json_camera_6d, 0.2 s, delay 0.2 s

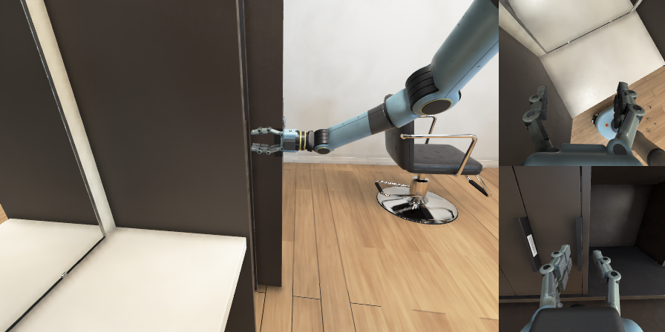R 16 -90 877, -99 -4 16, -3 -90 -44, 40. L -289 112 89, -33 64 69, 65 -38 66, 104. Camera 1244, -5 -91 -41
{"right": {"position": [0.016, -0.090, 0.877], "rotation": [-0.159, 0.438, -0.885, -0.032, -0.898, -0.439], "gripper": 0.040}, "left": {"position": [-0.289, 0.112, 0.089], "rotation": [-0.686, -0.665, 0.296, 0.650, -0.378, 0.659], "gripper": 0.104}}

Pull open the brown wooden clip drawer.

{"right": {"position": [0.011, -0.089, 0.879], "rotation": [-0.178, 0.408, -0.895, -0.042, -0.912, -0.407], "gripper": 0.040}, "left": {"position": [-0.289, 0.112, 0.089], "rotation": [-0.686, -0.665, 0.295, 0.650, -0.378, 0.659], "gripper": 0.104}}
